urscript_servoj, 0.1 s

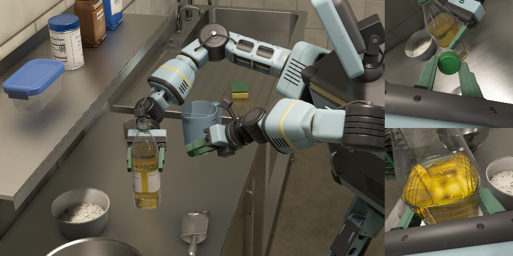R joints -42 126 35 85 28 38 -116, 618 -286 142, 49 80 -33, 86 -51 2, 76. L joints 142 6 -114 99 -124 25 36, 520 -167 230, 49 -69 -53, -83 -18 -53, 35. Torso joints 449. Camera 1235 1102 1125, -42 -76 -49, -87 50 -3
servoj([-0.7305, 2.2078, 0.6031, 1.4802, 0.4864, 0.6702, -2.0191]) # right
rq_move(79) # right
servoj([2.4780, 0.0998, -1.9952, 1.7269, -2.1564, 0.4357, 0.6287]) # left
rq_move(174) # left
set_torso([0.449])

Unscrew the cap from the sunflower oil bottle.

servoj([-0.7551, 2.2056, 0.6121, 1.4733, 0.4917, 0.6753, -2.0296]) # right
rq_move(89) # right
servoj([2.3174, 0.0707, -1.9420, 1.7247, -2.4991, 0.5448, 0.6536]) # left
rq_move(196) # left
